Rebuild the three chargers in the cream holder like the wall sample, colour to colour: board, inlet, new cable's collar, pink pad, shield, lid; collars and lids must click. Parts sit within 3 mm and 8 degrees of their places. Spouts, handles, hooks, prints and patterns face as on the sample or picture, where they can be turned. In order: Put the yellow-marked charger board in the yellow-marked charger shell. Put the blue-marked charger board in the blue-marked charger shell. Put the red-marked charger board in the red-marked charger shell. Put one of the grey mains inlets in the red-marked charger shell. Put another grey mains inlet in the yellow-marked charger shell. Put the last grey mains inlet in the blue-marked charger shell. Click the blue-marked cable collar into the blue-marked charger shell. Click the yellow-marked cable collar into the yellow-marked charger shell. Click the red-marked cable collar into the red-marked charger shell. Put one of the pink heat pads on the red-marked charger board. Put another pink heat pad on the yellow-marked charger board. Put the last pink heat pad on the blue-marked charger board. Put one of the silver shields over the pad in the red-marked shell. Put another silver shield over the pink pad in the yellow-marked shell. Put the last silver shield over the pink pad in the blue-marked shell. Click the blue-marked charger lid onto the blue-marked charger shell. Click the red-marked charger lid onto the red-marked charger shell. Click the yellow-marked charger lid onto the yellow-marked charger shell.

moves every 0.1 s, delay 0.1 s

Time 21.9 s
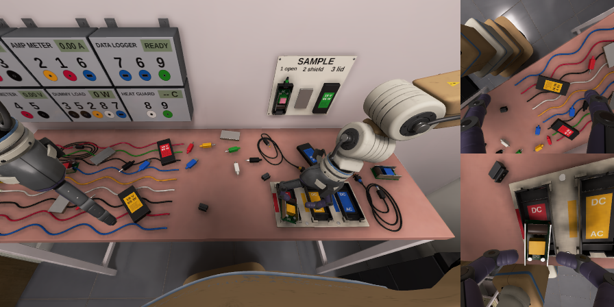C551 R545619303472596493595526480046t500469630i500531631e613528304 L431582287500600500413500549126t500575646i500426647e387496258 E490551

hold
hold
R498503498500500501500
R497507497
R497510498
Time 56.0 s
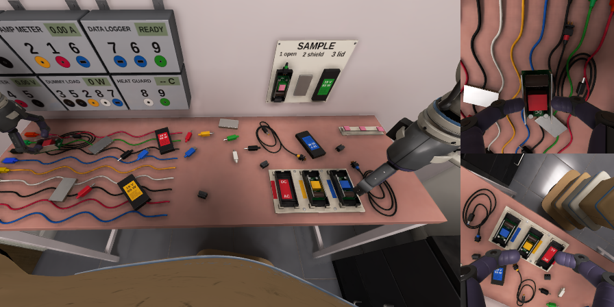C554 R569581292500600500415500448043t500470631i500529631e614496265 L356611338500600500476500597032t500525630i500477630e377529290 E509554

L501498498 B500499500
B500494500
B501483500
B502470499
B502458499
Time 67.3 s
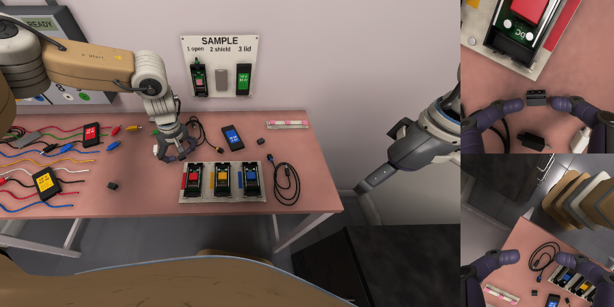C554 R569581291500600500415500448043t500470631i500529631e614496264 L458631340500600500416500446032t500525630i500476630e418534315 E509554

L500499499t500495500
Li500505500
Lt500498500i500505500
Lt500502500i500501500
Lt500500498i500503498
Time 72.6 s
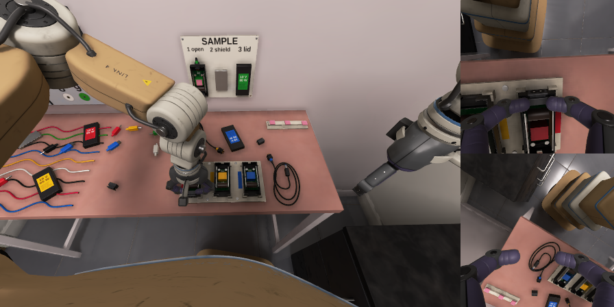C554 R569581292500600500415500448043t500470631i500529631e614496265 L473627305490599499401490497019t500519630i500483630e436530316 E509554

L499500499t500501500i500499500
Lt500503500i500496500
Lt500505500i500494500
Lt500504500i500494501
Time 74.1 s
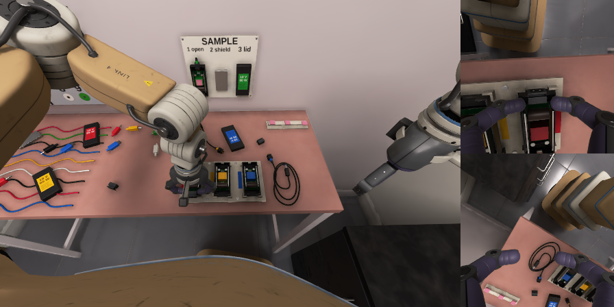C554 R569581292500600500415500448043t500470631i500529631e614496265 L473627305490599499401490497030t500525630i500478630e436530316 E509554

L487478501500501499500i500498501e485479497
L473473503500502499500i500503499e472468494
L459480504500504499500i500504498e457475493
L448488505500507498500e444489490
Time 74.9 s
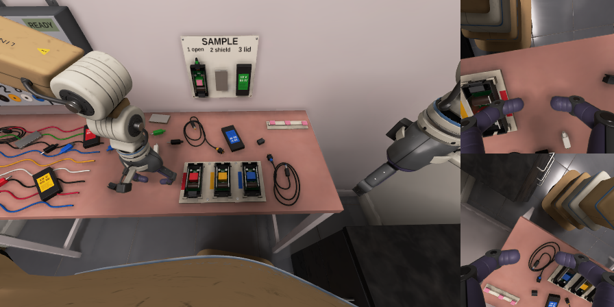C554 R569581292500600500415500448043t500470631i500529631e614496265 L445617309494600501401494511032t500525630i500476631e404519308 E509554

L445501505500511498500
L447503506500508498500
L452510505500506499500
L460516504500505500500
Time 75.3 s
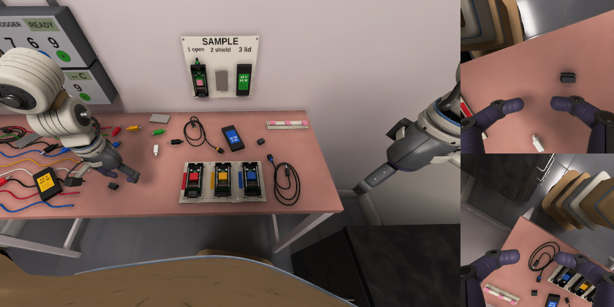C554 R569581292500600500415500448043t500470631i500529631e614496265 L422618312500600500403500526032t500525630i500476631e379524292 E509554

L476517502
L490513500
L498507499
L500501499500501500500
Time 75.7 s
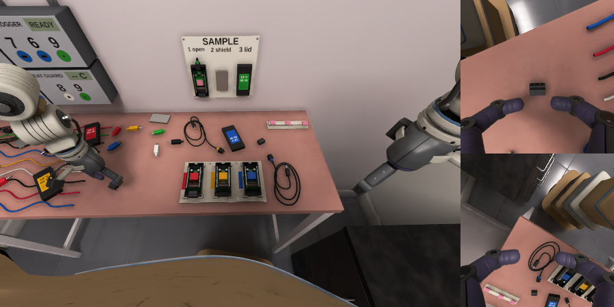C554 R569581292500600500415500448043t500470631i500529631e614496265 L410625313500600500405500530032t500525630i500476631e373530285 E509554

hold
L501498499
hold
hold
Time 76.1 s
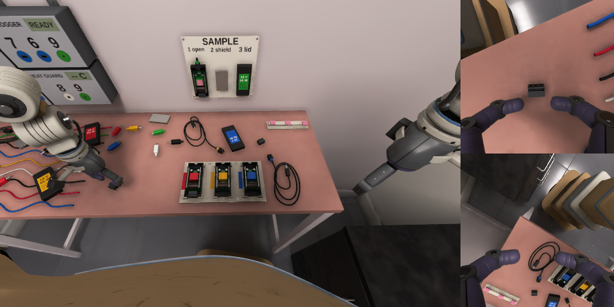C554 R569581292500600500415500448043t500470631i500529631e614496265 L410625313500600500405500531032t500525630i500476631e372530285 E509554

L502498499
L503498498
hold
hold
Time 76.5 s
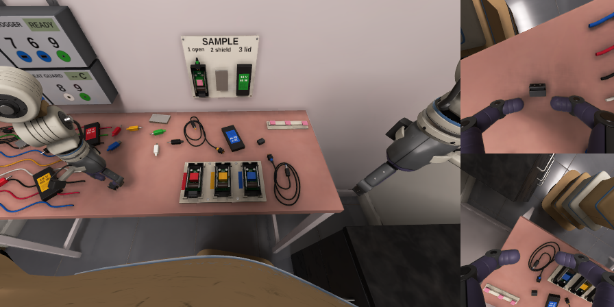C554 R569581292500600500415500448043t500470631i500529631e614496265 L410625313500600500405500531032t500525630i500476631e373530285 E509554

hold
L500503499
L500507499
L501509499e501509503
L501509499e500510502
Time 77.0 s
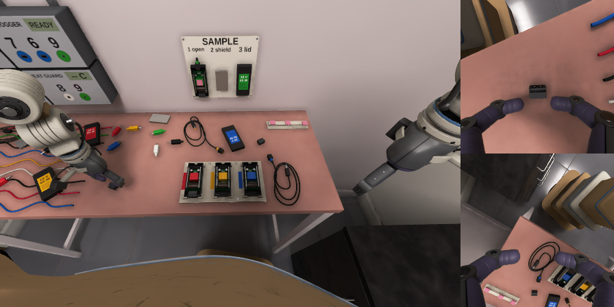C554 R569581292500600500415500448043t500470631i500529631e614496265 L410627313500600500405500531032t500525630i500476631e373531285 E509554

L500508499
L501505499
L501502499
hold
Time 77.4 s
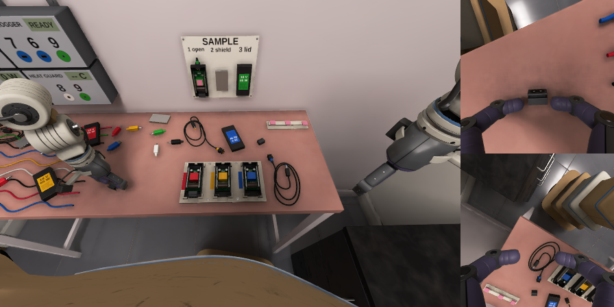C554 R569581292500600500415500448043t500470631i500529631e614496265 L410631313500600500405500531032t500525630i500476631e373534286 E509554

hold
Lt500496500i500505500
hold
Li500505500
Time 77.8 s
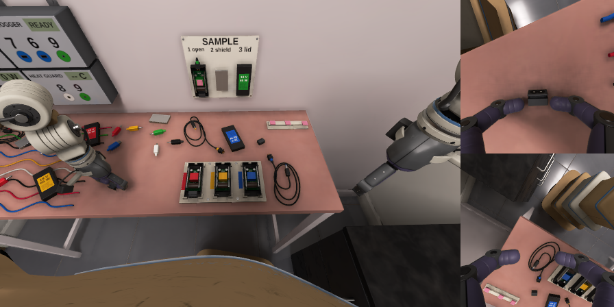C554 R569581292500600500415500448043t500470631i500529631e614496265 L410631313500600500405500531029t500523630i500477631e373534286 E509554

Lt500497500i500505500
Li500505500
Lt500500499i500501500
Li500503498
Lt500498498i500505497
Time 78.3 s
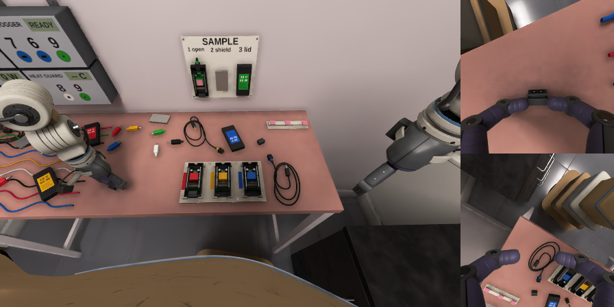C554 R569581292500600500415500448043t500470631i500529631e614496265 L410631313500600500405500531022t500521630i500482631e373534286 E509554

Lt500496498i500508496
Li500507497
Lt500494498i500507497
hold
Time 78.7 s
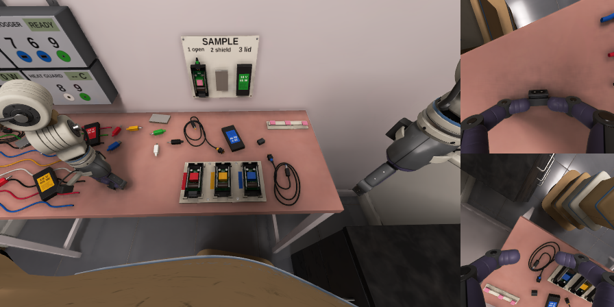C554 R569581292500600500415500448043t500470631i500529631e614496265 L410631313500600500405500531020t500521630i500484630e373534286 E509554

hold
L501492499i500508497
L502484499
L510474498501499500500
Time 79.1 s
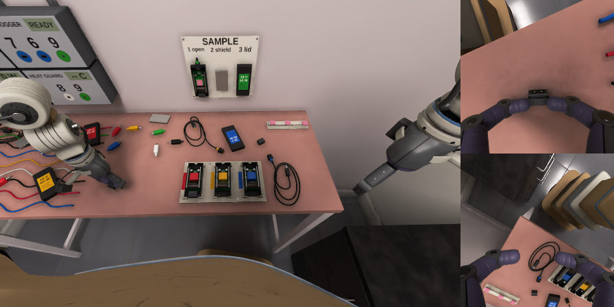C554 R569581292500600500415500448043t500470631i500529631e614496265 L410629313500600500405500531020t500520630i500483630e373534286 E509554

L521467497500498500500
L535471495500497501500
L547481494500496501500
L554490494499495500500e539485537
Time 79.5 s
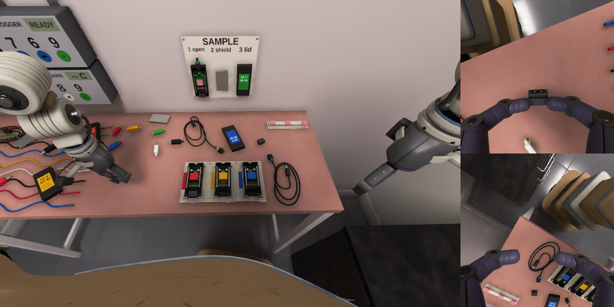C554 R569581292500600500415500448043t500470631i500529631e614496265 L421618312500600501404499527020t500520630i500484630e376529290 E509554

L556495494499494499500
L556498494500493499500
L555499493500492499500
L554499494500491499500
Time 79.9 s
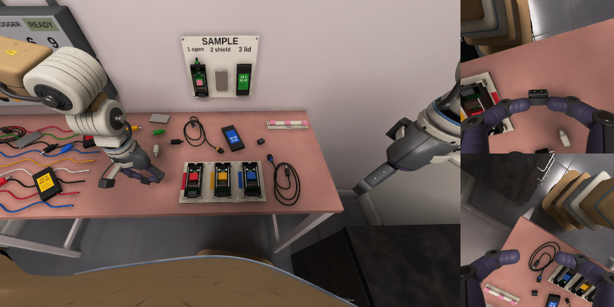C554 R569581292500600500415500448043t500470631i500529631e614496265 L445617310500600500402499518020t500520630i500484630e395524305 E509554

L554498494500490500500e555497520
L555498494500491500500e557498515
L555499494500493499500e555501509
L554500493500494499500e552503505
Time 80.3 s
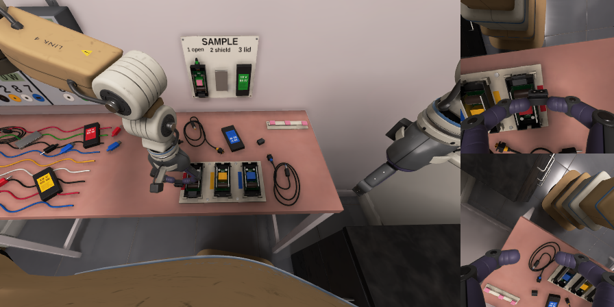C554 R569581292500600500415500448043t500470631i500529631e614496265 L469617308499600500400499505020t500520630i500484630e419523314 E509554

L552502494500495499500e550505501
L547507495500497499500
L539512496501498499500
L525513497501498499500
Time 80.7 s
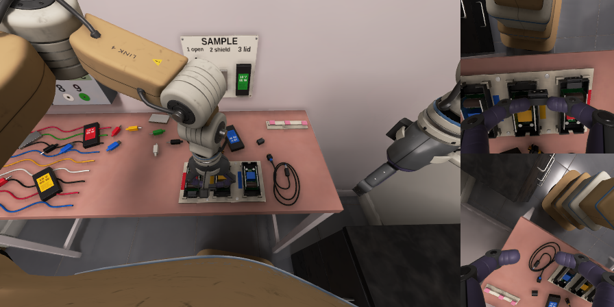C554 R569581292500600500415500448043t500470631i500529631e613496265 L490619306499600500400499499020t500520630i500484630e441525315 E509554

L511513498
L501507499
hold
hold
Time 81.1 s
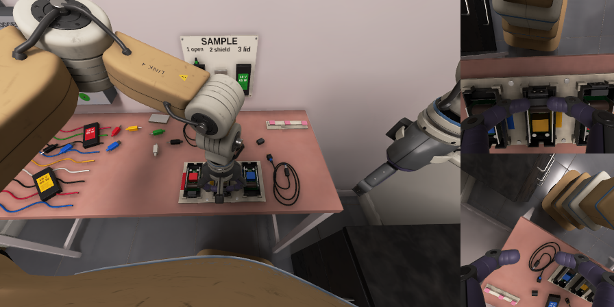C554 R568581292500600500415500448043t500470631i500529631e613496265 L495624306500600500400500497020t500520630i500484630e449530314 E509554

hold
L500499499
hold
L499500499499500500500
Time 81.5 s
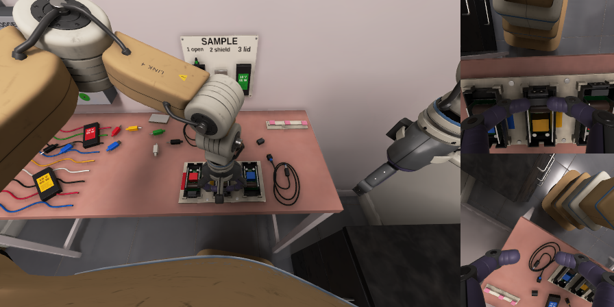C554 R569581292500600500415500448043t500470631i500529631e613496265 L495624306500600500400500497020t500520630i500484630e449530314 E509554

L498502500498500501500
L498503500499500502500
hold
L499501498
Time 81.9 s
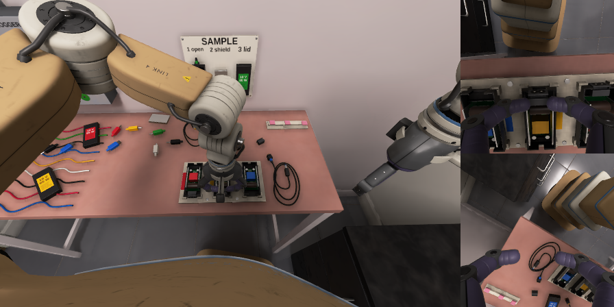C554 R569581292500600500415500448043t500470631i500529631e614496265 L495625306498600499400498497020t500520630i500484630e450531314 E509554

L498501499
L498501499
hold
hold
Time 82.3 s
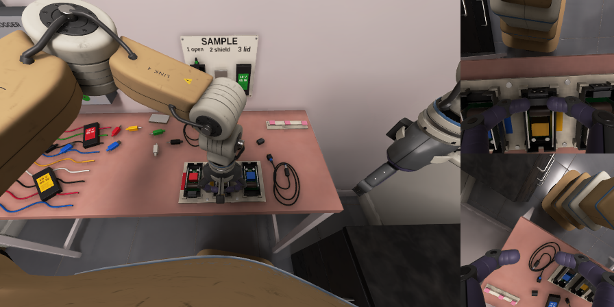C554 R569581292500600500415500448043t500470631i500529631e613496265 L495626306498600499400498497020t500520630i500484630e450531314 E509554

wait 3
L497499499
L496499499
hold
hold
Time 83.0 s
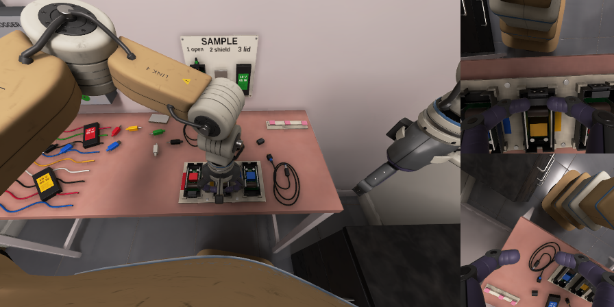C554 R569581292500600500415500448043t500470631i500529631e613496265 L494626306498600499400498497020t500520630i500484630e449531314 E509554

L500499499499500500500
hold
hold
L499500499
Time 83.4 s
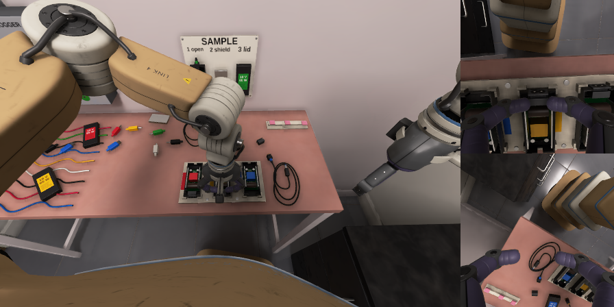C554 R569581292500600500415500448043t500470631i500529631e613496265 L495626306498600498400498497020t500520630i500484630e449531314 E509554

L499501499
L499501499
hold
hold
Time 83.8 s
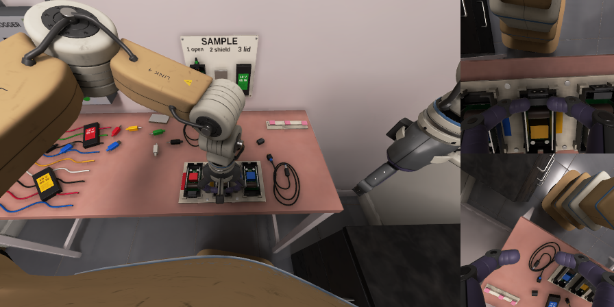C554 R569581292500600500415500448043t500470631i500529631e613496265 L495627306498600498400498497020t500520630i500484630e449532314 E509554

hold
L498501499
L498503499
L499503499
L499502499t500496498i500506498
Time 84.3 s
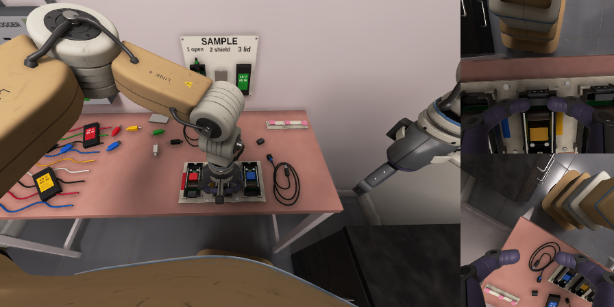C554 R569581292500600500415500448043t500470631i500529631e613496265 L495628306498600498400498497020t500520630i500484630e449533314 E509554

Lt500499499i500502499
Lt500501500i500499500
Lt500503500i500497500
Lt500505500i500494500
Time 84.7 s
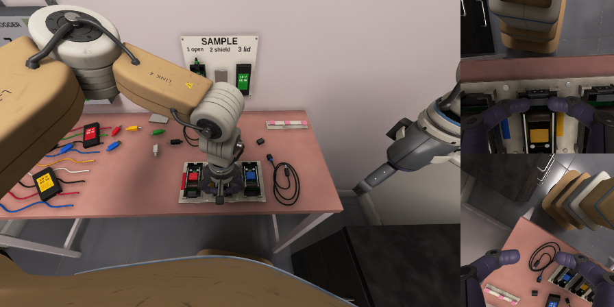C554 R569581292500600500415500448043t500470631i500529631e613496265 L495628306498600498400498497021t500521630i500483630e450533314 E509554

hold
Lt500504501
Lt500503501i500496501
Lt500503501i500496502
Lt500503501
hold
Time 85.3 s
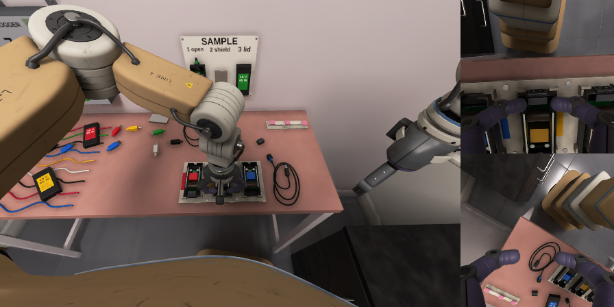C554 R569581292500600500415500448043t500470631i500529631e613496265 L495628306498600498400498497030t500526629i500479629e450533314 E509554

Li500496502
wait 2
L499493499t500501501i500496503
L498485499501501500500
L491472500501505500500t500498500i500499500e492476499
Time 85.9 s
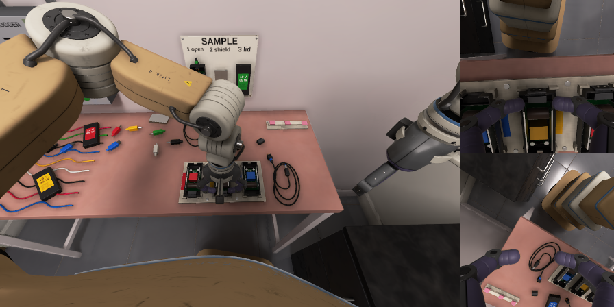C554 R569581292500600500415500448043t500470631i500529631e613496265 L495626306498600498400498498035t500527630i500476631e449532314 E509554

L483461500500510500500t500497500i500501499e484460497
L473457500500516500500e472457496
L465458500500522500500e464462494
L459458501500529499500
